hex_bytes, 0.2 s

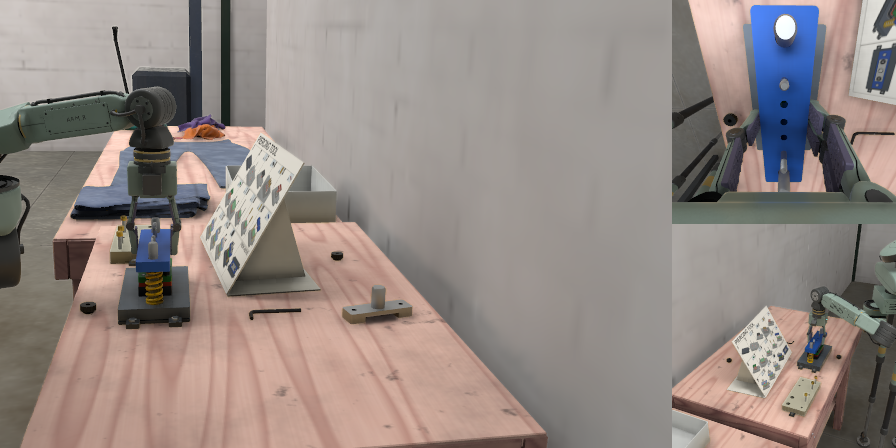R -316 387 1309, 0 100 0, 98 0 20, 56. Base. Camera 497, 1 25 97, 100 -4 0

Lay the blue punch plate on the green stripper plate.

80180179A8008008009DF800800800
